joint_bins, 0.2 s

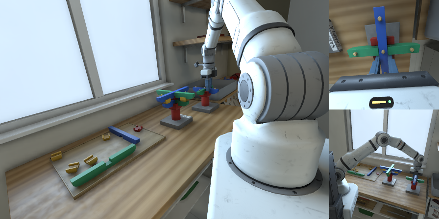R joints 74 49 73 0 57 -52, 240 -638 135, 1 -1 -100, -38 -92 0, 19. Torso joints 481. Base. Camera 150 319 371, 36 -87 -35, -93 -35 -11

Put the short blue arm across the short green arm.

128 128 128 128 128 130 69 128 128 128 128
